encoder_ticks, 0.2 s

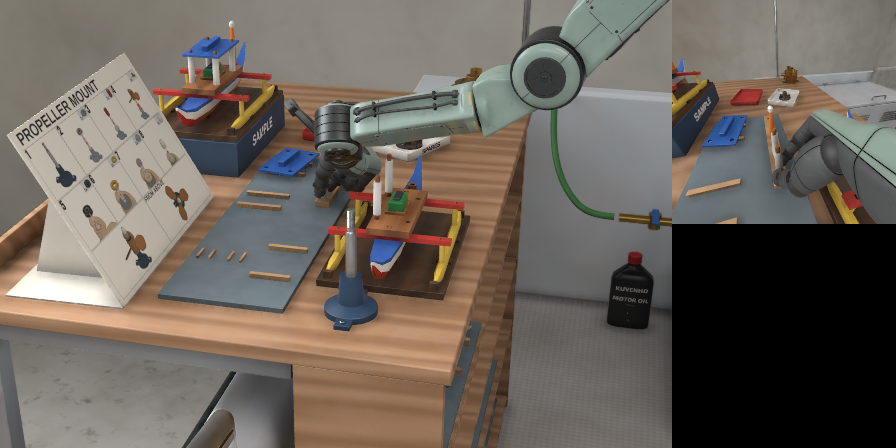R joints -6 33 42 -52 -71 144, 744 -106 43, 54 -19 -82, -33 -94 1, 0, tips 20 43 148, 22 69 150, 8 54 77, -14 50 68. Torso joints 775. Base. Camera -31 1499 804, 39 -82 -42, -91 -42 -1
1980,2419,2522,1459,1242,3681,0,20,43,148,22,69,150,8,54,77,-14,50,68,775,0,0,2048

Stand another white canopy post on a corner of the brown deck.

1980,2400,2592,1471,1210,3640,0,21,54,144,24,59,146,8,54,77,-14,51,68,775,0,0,2048
